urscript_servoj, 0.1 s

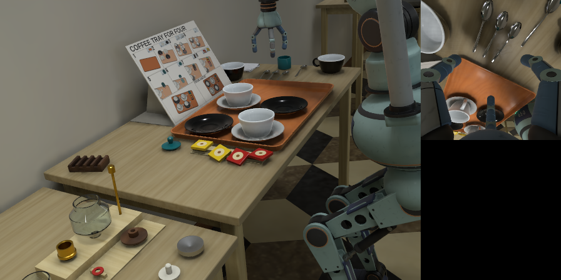R joints 32 26 92 7 53 145, 433 -281 890, 0 -1 -100, -100 1 0, 116, tips 0 -66 147, 57 33 146, -57 33 147. Torso joints 190. Base. Camera -245 1296 1305, 49 -77 -41, -86 -49 -11
servoj([0.5613, 0.4587, 1.5976, 0.1180, 0.9262, 2.5266])
rq_move(47)
set_thumb([0.000, -0.066, 0.147])
set_index([0.057, 0.033, 0.146])
set_middle([-0.057, 0.033, 0.147])
set_torso([0.190])
set_base([0.000, 0.000, 0.0000])

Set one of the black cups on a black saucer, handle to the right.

servoj([0.5599, 0.4570, 1.5996, 0.1169, 0.9252, 2.5285])
set_base([0.000, -0.020, -0.0004])
